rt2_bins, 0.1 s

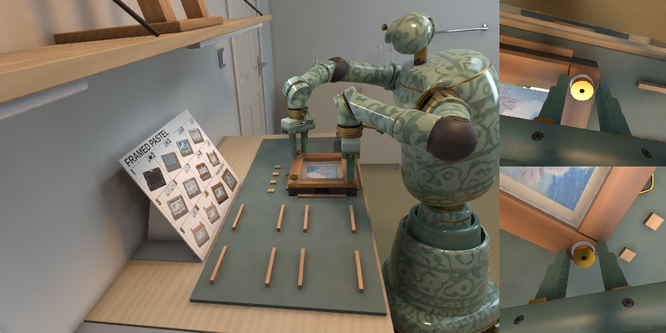R 530 126 71, 1 2 -100, 75 66 2, 33. L 370 323 71, -1 0 -100, 2 100 0, 33. Base. Camera 433 1290 531, 21 -89 -40, -98 -19 -10

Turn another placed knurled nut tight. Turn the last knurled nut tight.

0 128 128 128 127 127 172 178 128 128 128 129 128 172 178 128 128 128
